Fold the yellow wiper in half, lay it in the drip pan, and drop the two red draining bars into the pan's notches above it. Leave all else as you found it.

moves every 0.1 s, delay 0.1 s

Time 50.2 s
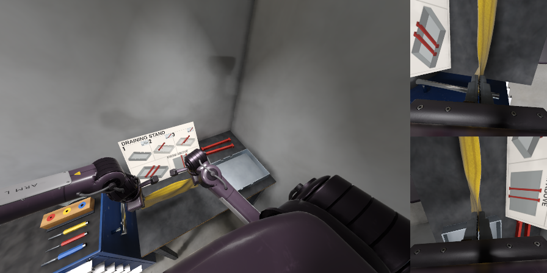C545 R487657332490597521460477589002e557629262 L431657307491597520540522411002e390553249

hold
hold
hold
hold
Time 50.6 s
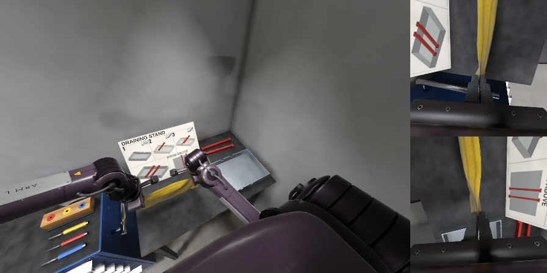C545 R487657332490597521460477589002e557629262 L431657307491597520540522411002e390553249

hold
hold
hold
hold
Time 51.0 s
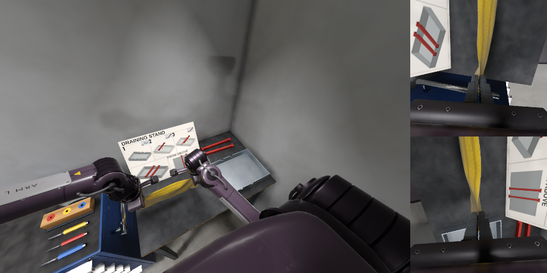C545 R487657332490597521460477589002e557629262 L431657307491597520540522411002e390553249

hold
hold
hold
B501498499
B505490497
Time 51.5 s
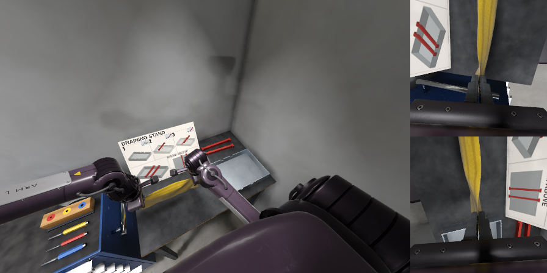C545 R487657332490597521460477589002e557629262 L431657307491597520540522411002e390553249

R501500500 B510479493
B516468489
B521458486
B524450484
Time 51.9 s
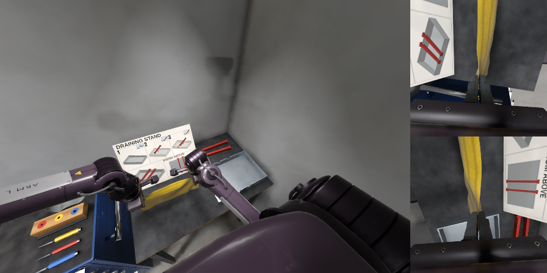C545 R487657334491597521460477589002e558629265 L432657308491597521540523411002e392553252

B526446482
B527444481
B526445481
B525447482
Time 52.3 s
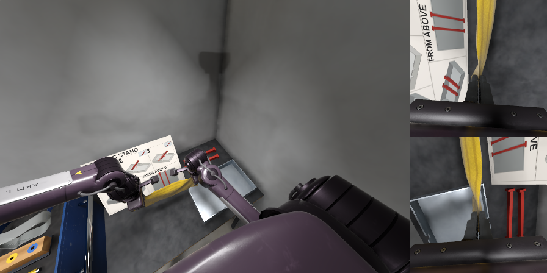C545 R487657332490597520460477589002e556629262 L431657307490598520540522411002e390553248

B522453484
B519461487
B515470490
B509481494
